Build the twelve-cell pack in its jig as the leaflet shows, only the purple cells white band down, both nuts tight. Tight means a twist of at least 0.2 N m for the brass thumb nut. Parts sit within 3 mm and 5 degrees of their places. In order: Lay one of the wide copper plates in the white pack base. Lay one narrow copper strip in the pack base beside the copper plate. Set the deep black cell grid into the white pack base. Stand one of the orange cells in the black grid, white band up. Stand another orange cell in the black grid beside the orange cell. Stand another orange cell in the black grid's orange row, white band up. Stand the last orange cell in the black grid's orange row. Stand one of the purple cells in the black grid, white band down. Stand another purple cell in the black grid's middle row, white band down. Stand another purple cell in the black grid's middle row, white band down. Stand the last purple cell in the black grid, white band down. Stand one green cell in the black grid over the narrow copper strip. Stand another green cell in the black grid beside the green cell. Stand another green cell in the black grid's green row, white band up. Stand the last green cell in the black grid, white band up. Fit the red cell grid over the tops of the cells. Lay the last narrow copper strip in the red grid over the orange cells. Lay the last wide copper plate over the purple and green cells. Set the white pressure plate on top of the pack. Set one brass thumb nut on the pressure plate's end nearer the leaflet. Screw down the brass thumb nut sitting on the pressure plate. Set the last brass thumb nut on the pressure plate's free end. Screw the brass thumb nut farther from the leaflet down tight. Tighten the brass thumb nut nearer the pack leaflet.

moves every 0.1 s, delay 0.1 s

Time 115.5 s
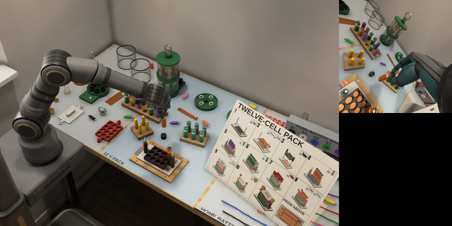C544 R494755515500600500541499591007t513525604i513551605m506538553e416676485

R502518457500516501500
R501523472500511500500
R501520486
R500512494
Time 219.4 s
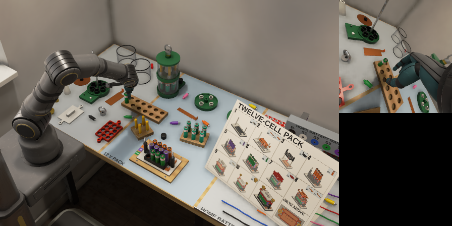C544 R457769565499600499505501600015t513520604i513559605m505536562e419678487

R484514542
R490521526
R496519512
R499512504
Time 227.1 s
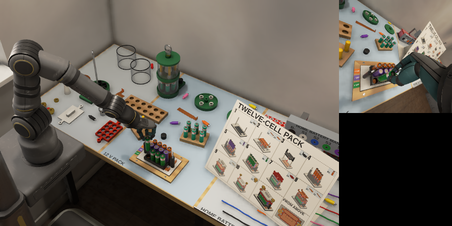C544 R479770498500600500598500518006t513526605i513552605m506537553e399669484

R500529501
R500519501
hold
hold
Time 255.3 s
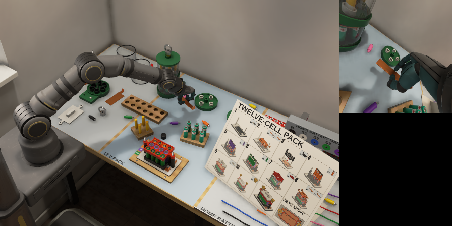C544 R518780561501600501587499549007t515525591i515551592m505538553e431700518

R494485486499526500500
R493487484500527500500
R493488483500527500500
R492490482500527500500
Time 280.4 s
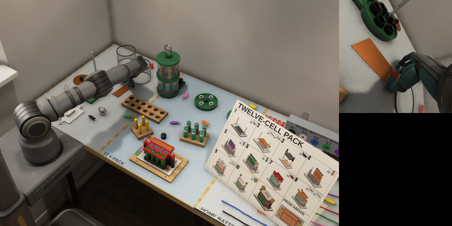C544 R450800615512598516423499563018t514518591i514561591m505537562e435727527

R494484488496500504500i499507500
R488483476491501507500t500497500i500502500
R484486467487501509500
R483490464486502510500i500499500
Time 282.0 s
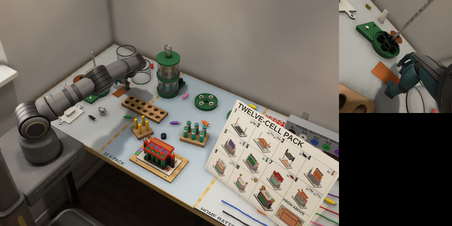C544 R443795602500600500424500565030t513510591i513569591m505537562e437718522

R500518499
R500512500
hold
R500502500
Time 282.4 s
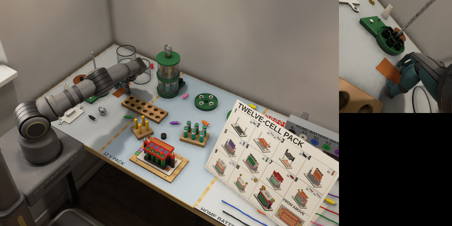C544 R443800602500600500423500563030t513510591i513569591m505537562e437721522

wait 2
Rt501505499i501495500
hold
Rt501505500
Rt500504500i500495500
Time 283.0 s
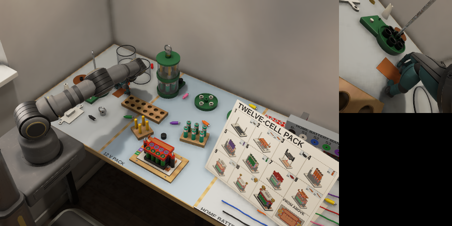C544 R443800602501600500423500563026t513513590i513566591m505537562e437721523

Rt499498501
Rt499497500i500496500
Rt499500500i500499500
Rt500504500i500498500m500500498
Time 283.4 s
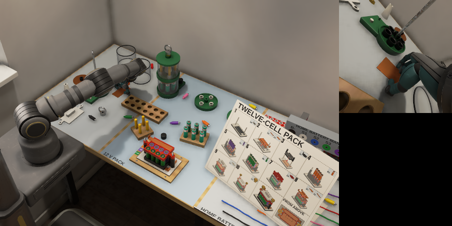C544 R443800602500600500423500563023t513513591i514562591m505537562e437721523

Rm500500497
Ri500497500
Rt501504499m500500497
hold
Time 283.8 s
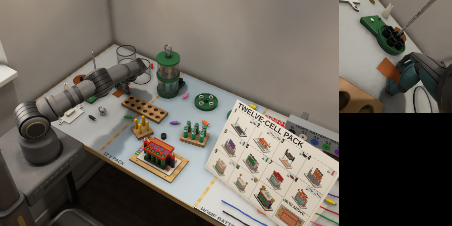C544 R443800602501600500423500563023t513514591i514562591m505537559e437721522

hold
R500497500
R500493500
R500488500
R500484500t501505499i501494498m500500499
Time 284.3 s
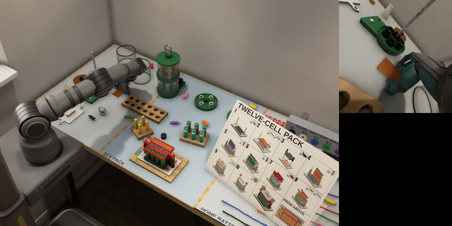C544 R443800602501600500423501563022t514515591i513563592m505537558e437721522

R500486499
Rt500506499i501493498m500500498
Rt500507498i501492497
hold
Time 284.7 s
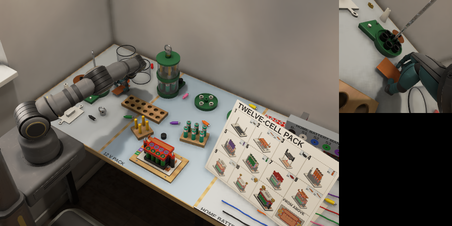C544 R443796602501600500423501563022t514515591i514562592m505537556e437718522

Rt500509498i501491497m500500498
hold
R500489500
R500472500m500501498
R501456498500504500500
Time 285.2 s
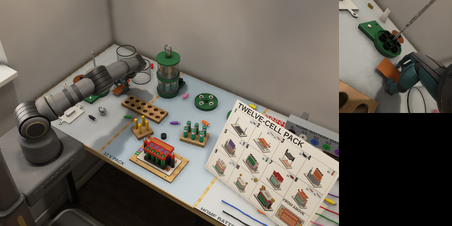C544 R443794602501600500423501563022t514515591i514562592m505537554e437718522

R503448493500511500500
R505452488500517500500
R507462484500522500500
R507473482500524500500
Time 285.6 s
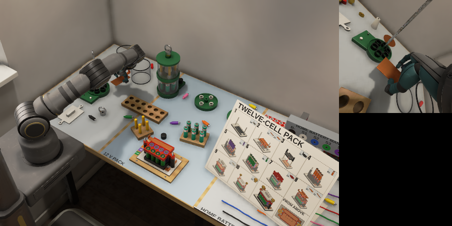C544 R445778599501600500433501574023t514515591i514562592m505538553e435704514

R507482481500526501500
R507487481500526501500
R508491481500526500500
R508493481500526500500
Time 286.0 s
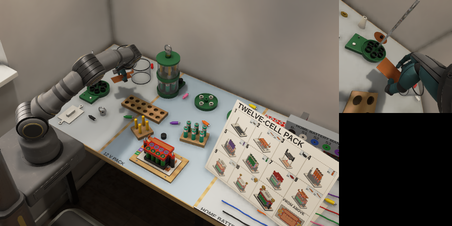C544 R447773593500600500456500590023t514515591i514562592m505538553e432694506

R508495480500526500500
R508496480500526500500
R508497480500526500500
R509498480499526500500
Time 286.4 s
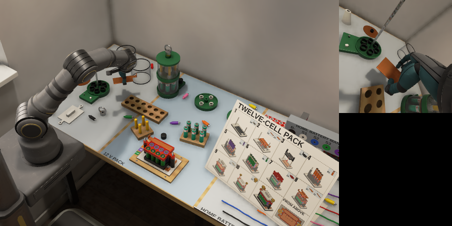C544 R449772587500600500483500599023t514515591i514562592m505538553e427686501

R509499480499526500500
R509499480500526500500
R508499480500526500500
R508499480500526500500
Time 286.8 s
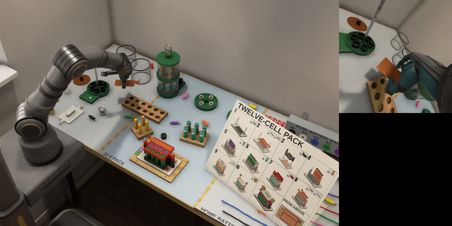C544 R452772582500600499508501600023t514515591i514562592m505538553e422682499

R508499480500526500500
R508499480500526500500
R508499480500526500500
R508499480500526500500
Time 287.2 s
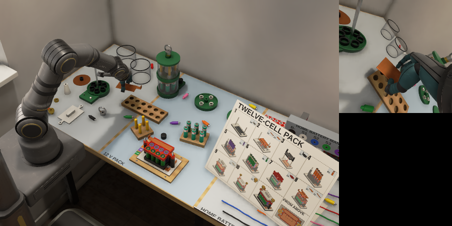C544 R454772576500600499535501593023t514515591i514562592m505538553e415677499

R509499480500526499500
R509499480500526499500
R509499480500526499500
R508499480500526500500
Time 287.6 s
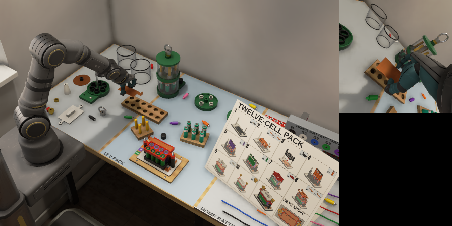C544 R457772569500600499560501580023t514515591i514562592m505538553e406673502

R509499480500526500500
R509499480500526500500
R509499480499526500500
R509499480499526499500
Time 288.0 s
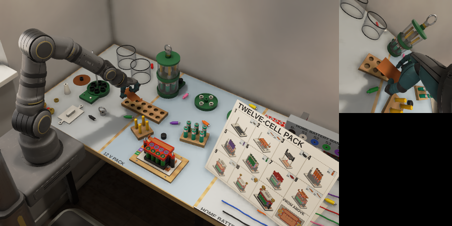C544 R459772562499600500582501557023t514515591i514562592m505538553e394672510

R510498480499526499500
R510498480500526499500
R510498480500526499500
R509499480500526499500
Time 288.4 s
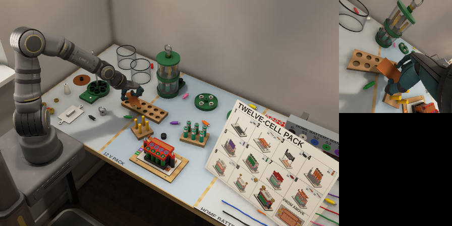C544 R461772557499600500594501535023t514515591i514562592m505538553e387674516

R509499480499527499500
R509499480499527499500
R509499481500526499500
R509499480500526500500
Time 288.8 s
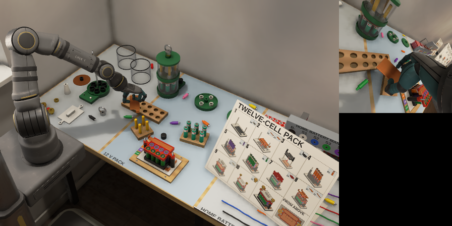C544 R464772550500600500600500507023t514515591i514562592m505538553e379679524

R509499480500526500500
R508499484500522500500
R505500489
hold
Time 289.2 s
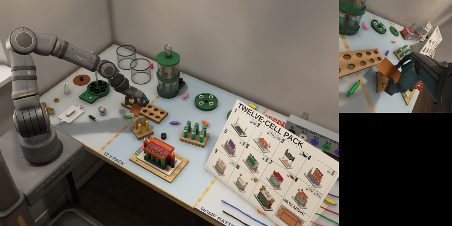C544 R467772545500600500598500480023t514515591i514562592m505538553e375684531

hold
hold
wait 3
R503499494500508500500
R506499488500516500500
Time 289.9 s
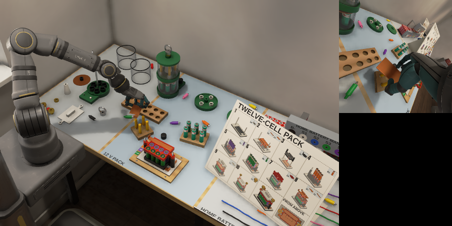C544 R467772544500600500597500477023t514515591i514562592m505538553e375686532

R508499483500523500500
R508500481500526500500
R508500480500526500500
R509500480500526500500
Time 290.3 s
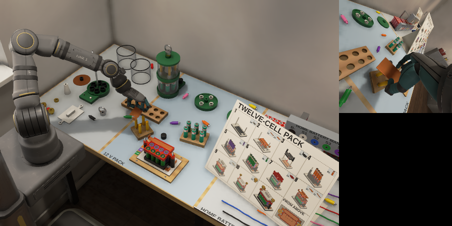C544 R469772539500600500589500455023t514515591i514562592m505538553e375692538

R509499480500526500500
R509499480499526500500
R509499480499526500500
R508500480499526500500
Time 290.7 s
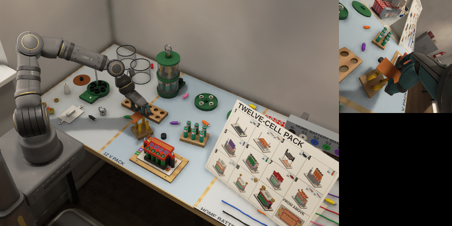C544 R471772533500600500575500434023t514515591i514562592m505538553e377696541

R508500480500526500500
R508500479500526500500
R509499480500526500500
R509499480500526500500
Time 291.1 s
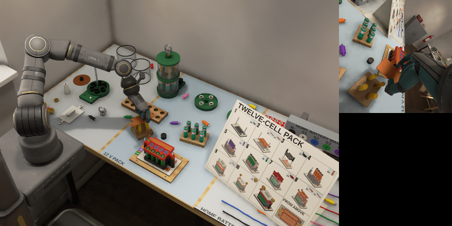C544 R474772526500600500551500414023t514515591i514562592m505538553e384702545

R509499480500526500500
R508500480500526500500
R508500480500526500500
R508500480500526500500
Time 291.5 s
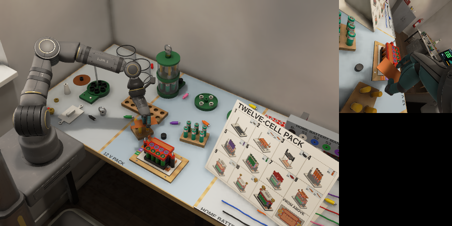C544 R477772520500600500525500403023t514515591i514562592m505538553e392706546

R509499479500526500500
R509499479500526500500
R509500479500526500500
R508500480500526500500
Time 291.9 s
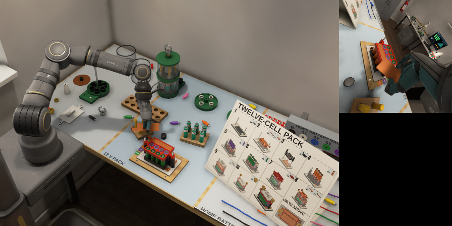C544 R479772515500600500500500400023t514515591i514562592m505538553e400709546

R508500480500526500500
R508499480500526500500
R509499478500526500500
R510500475500526500500e534512485
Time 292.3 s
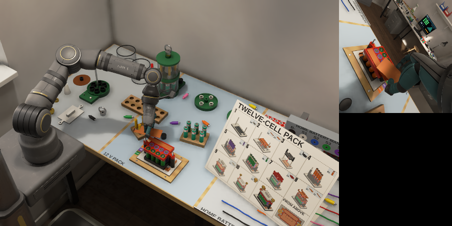C544 R482772508500600500468500405023t514515591i514562592m505538553e412712542

R513501468500524500500
R515504463500522500500
R512513469500515500500
R508522480t499509497i502491497
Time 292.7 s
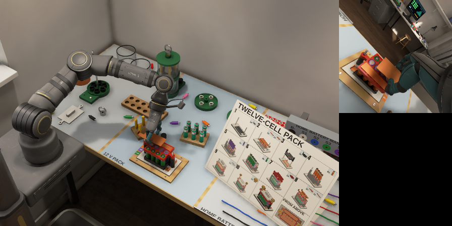C544 R485772499500600500447500415023t514515591i514562592m505538553e420715538

R503520491500503500500
R501513497
hold
hold
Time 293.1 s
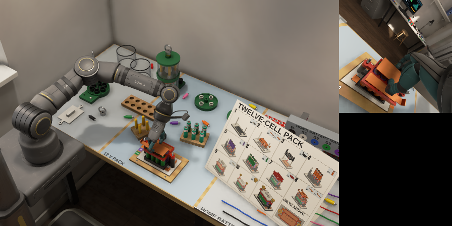C544 R487778494500600500441500419023t513515591i514562592m505538553e425718535

hold
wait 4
R500502501501500501500
R500505502503500502500
R500507502
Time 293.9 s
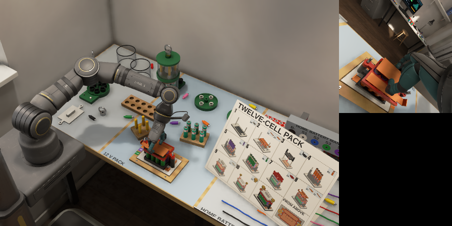C544 R487779494500600500441500419022t513515591i514562592m505538553e425718535

R501507501
R501505502
R502503502
Rt501509497
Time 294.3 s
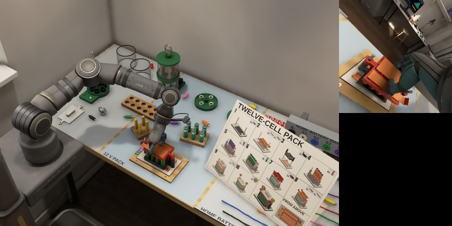C544 R487781495498600502441501419022t513515591i514562592m505538553e426719534

R501501499
R501500498
R502500498
hold
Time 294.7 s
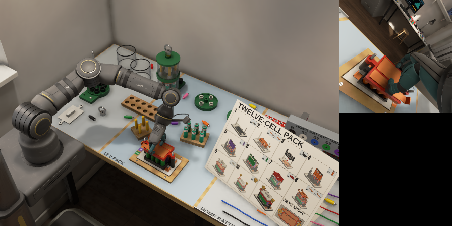C544 R488781495498600502441501419022t513515591i514563592m505538553e427719534

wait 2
Rt501507499i500493498
Rt500502499i500497499
Rt500499500i500501500
Rt500498500i500502500
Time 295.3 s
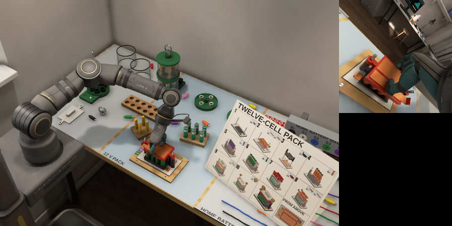C544 R488781495498600502441501419022t513515591i514563592m505538553e427719534

R500500500t500497500i500502500
Ri500503500
hold
Ri500502500
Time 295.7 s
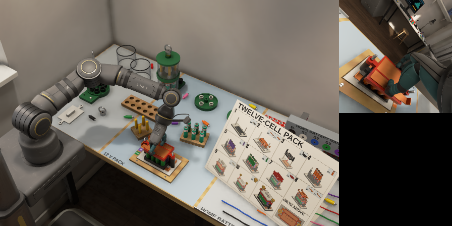C544 R488781495498600502441501419026t513512591i514565592m505538553e427719534

hold
hold
R499500498
R498500496
R497500496
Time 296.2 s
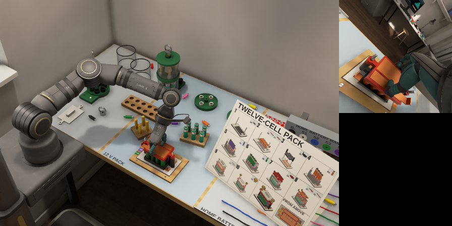C544 R488781494498600502441501419027t513512591i514566592m505538553e427719534

R498500498
R501500502
R504500505
R504500505
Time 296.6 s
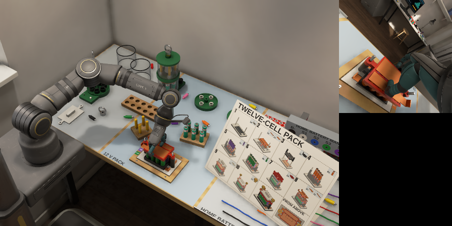C544 R487781494498600502441501419027t513512591i514566592m505538553e427719534

hold
R501500501i500499500
R500499499
R499494499
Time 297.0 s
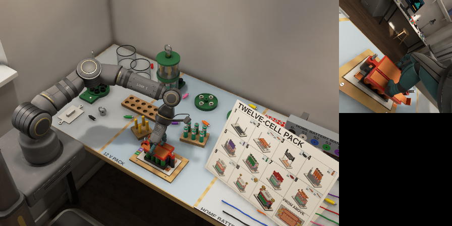C544 R488781495498600502441501419028t513512591i514567592m505538553e427719534

R499487499
R497478497m500500501
R495471493m500499505
R491470488i499500500
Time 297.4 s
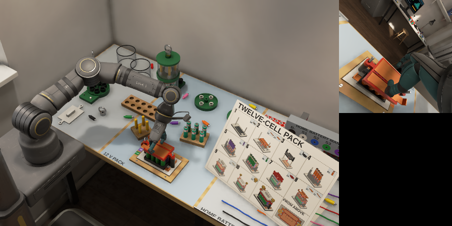C544 R488777495498600502441501419027t513512591i514566592m505538553e427718534

R489473485t500501500m500500505
R490482487m500500505e494493503
Re497497502
Rm500500503
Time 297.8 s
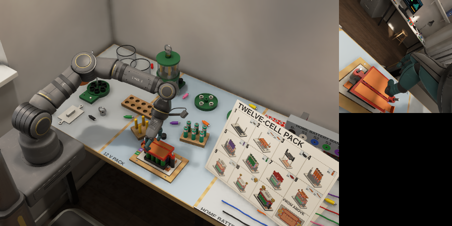C544 R484769490498600503441501419026t513513591i513566592m505537561e424713534

Rm500500502
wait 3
Rt500499501i500501502
Rt501496506i500506508m499501510
Rt501489512i502514512m499509527
Rt502481511i503518510m498533539
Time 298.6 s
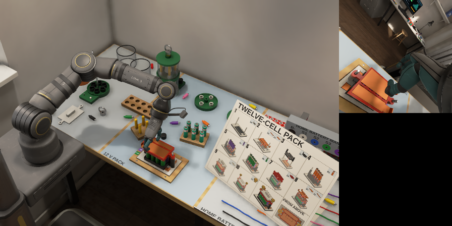C544 R484769490498600502441501419030t513511594i513570597m505536568e424713534

Rt501481506i504513505m499550532
Rt499488502m499538517
Ri502504499m500523502
Rt498498500i501503500m500511500
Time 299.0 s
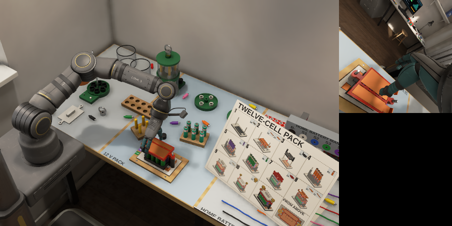C544 R484769490498600502441501419078t514492603i517586605m503579606e424713534

hold
Rm500504500
R500492501t500505501i500489501m500492500
R498478502t500511501i500485501m500488500
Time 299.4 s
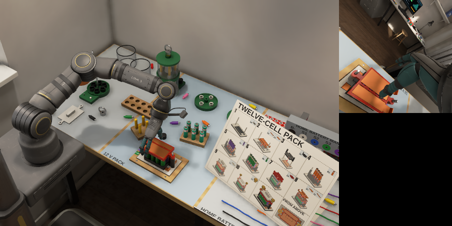C544 R484769490498600502441501419080t513490603i517589604m503589606e424713534

R488473510500498500500t500512501i500486501m500488500
R471480523500494500500t500512500i500489500m500489500
R457492534500488500500t500511500i500488500m500488500
R451500539499482500500t500511500i500489500m500488500e435487529
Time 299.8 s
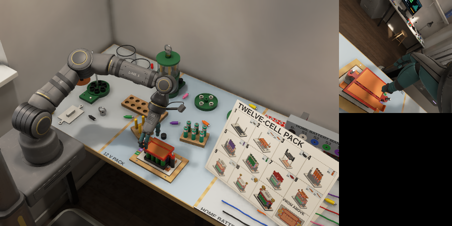C544 R481763492498600503442501418059t513502605i517573606m504576605e420709536

R451503538499478500500t500511500i500495500m500489500e430489525
R452504537499476501500t500505500i500496500m500494500e429491518
R453503536500476501500t500503500e429491511
R453504536500476501500t500499500i500499500
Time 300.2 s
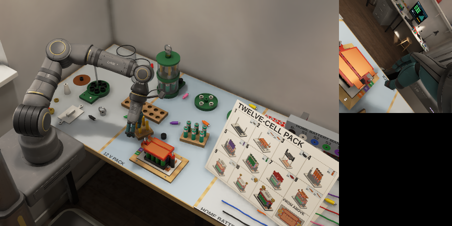C544 R466763505499600501461501408036t513514605i517563606m504563606e398705544

R454503536500476500500t500504499i500496499m500498499
R454504536500475500500t500502500i501500500m500499500
R454504536500475500500t500503500i500498500m500499500
R454504536500475500500t500501500i500502500m500501500
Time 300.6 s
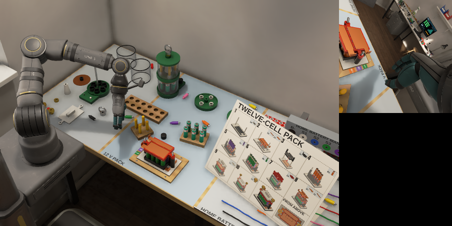C544 R451764516498600501487501401032t513516604i518560605m504561605e376702545

R454504537500475500500i500501500
R454504537500475500500
R454504536500475500500
R454504536500476500500
